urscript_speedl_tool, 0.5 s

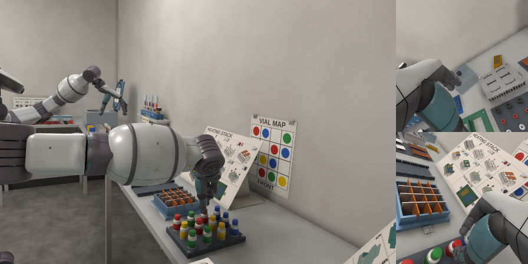R 45 375 819, 0 99 13, 30 -12 95, 12, tips 21 35 153, 23 82 155, 9 54 93. L -505 170 1591, 0 100 0, -84 0 -55, 119, tips 22 14 152, 30 -130 154, 6 -130 154. Base. Camera 458, 1 16 99, 100 -5 0

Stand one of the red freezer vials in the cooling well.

speedl(in_tool([-0.001, -0.003, 0.018, 0.00, 0.00, 0.00]), a=5) # right
rq_move(230) # right
set_thumb([0.000, 0.002, 0.000]) # right
set_index([0.000, 0.000, 0.000]) # right
set_middle([0.000, 0.000, 0.000]) # right
speedl(in_tool([0.000, 0.000, 0.000, 0.00, 0.00, 0.00]), a=5) # left
rq_move(0) # left
set_thumb([0.000, 0.000, 0.000]) # left
set_index([0.000, 0.000, 0.000]) # left
set_middle([0.000, 0.000, 0.000]) # left
set_base([0.000, 0.000, 0.000])
